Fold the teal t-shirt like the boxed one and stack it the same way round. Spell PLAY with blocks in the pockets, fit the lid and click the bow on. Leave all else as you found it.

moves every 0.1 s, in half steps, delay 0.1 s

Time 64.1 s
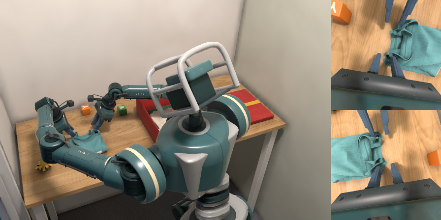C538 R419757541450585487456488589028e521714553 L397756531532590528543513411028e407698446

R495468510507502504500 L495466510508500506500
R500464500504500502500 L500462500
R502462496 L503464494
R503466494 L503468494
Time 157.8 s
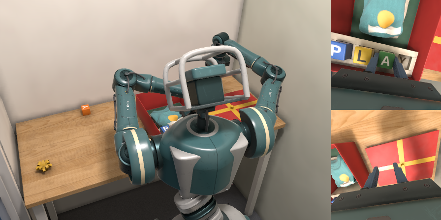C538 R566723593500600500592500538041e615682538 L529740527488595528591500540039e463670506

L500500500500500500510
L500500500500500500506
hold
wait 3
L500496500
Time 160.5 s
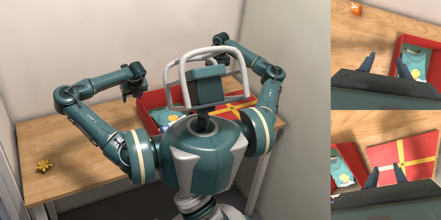C538 R566723593500600500592500538041e615682538 L462720547484591539592500540059e416670478

L403518523506500503500
L403520523504500504503
L403520523503500503500
L403518523504500502500
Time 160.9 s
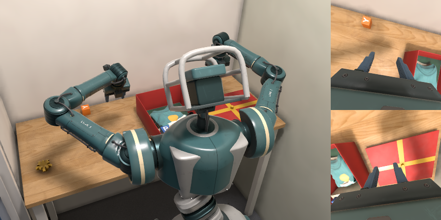C538 R566723593500600500592500538041e615682538 L443724553482589541592500540062e409676470

L400520523504500502500e482520473
L403520523504500502503e486514477
L406520523506500503500
L409524523
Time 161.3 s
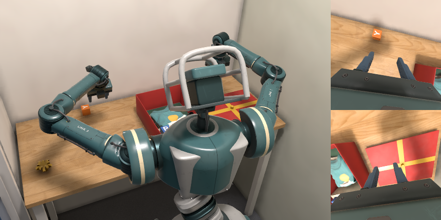C538 R566723593500600500592500538041e615682538 L422728558481588544592500540065e405680464

L423534526503500503500
L443540530
L468542527
L484540524
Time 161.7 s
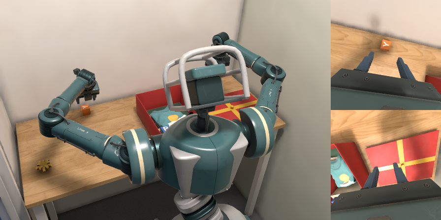C538 R566723593500600500592500538041e615682538 L408735563480587545592500540065e404685464

L492534518
L495524513
L498512507
hold
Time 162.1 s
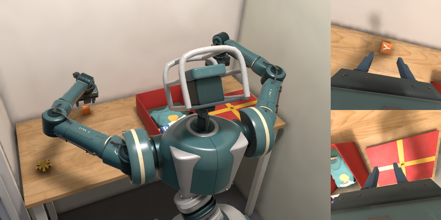C538 R566723593500600500592500538041e615682538 L406741567480587545592500540065e405688468

L500500500
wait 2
L498506504
L497512508
L497522514501502499500
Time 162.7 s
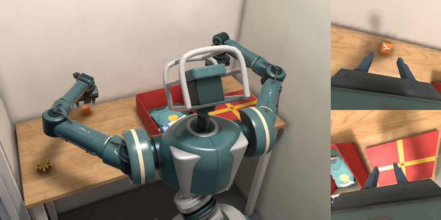C538 R566723593500600500592500538041e615682538 L406742567480587546592500540065e405688468

L494528517501504499496
L492536521
L492540524501504501496
L492540524
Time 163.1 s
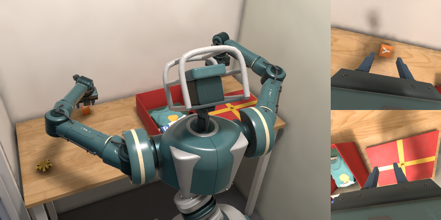C538 R566723593500600500592500538041e615682538 L405747571482587546592499538061e407691471

L491534520
L494528517
L495524513500500500496
L497518508
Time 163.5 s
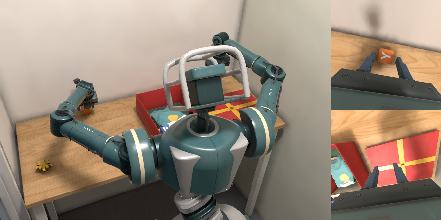C538 R566723593500600500592500538041e615682538 L403754575482586547593500537058e409694475

L497512506
L498506504
hold
hold
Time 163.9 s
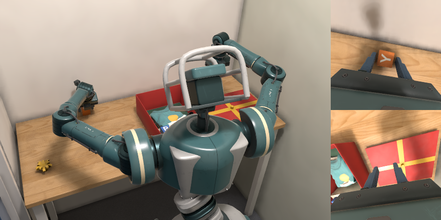C538 R566723593500600500592500538041e615682538 L403758577482586547593500537054e410696477

L500498500500500500493
hold
L500500500500500500493
L500500500500500500493
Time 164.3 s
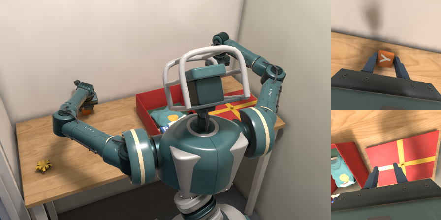C538 R566723593500600500592500538041e615682538 L403758577482586547593500537047e410696477

L500500500500500500493
L500500500500500500493
hold
L500500500500500500493
L500500500500500500504
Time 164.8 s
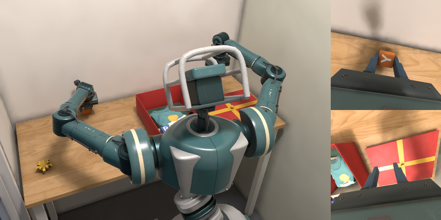C538 R566723593500600500592500538041e615682538 L403758577482586547593500537039e410696477

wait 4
R501502499 L502488496
R506504497 L505474490e495478491
R510504496 L509454483e489470480
R511506495 L513444476
R513508493 L521430472499502499500
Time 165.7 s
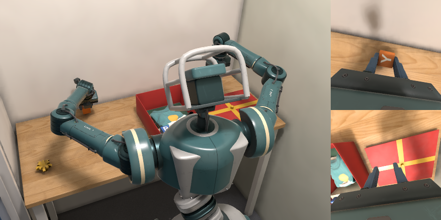C538 R567723592500600500592500538041e616682537 L404753575482586547593500537039e409692475

R517510492 L531418468500506500500
R520510492 L548420469500514500500
R517512492 L562430469500522500500
R517512492 L574440474499528499500
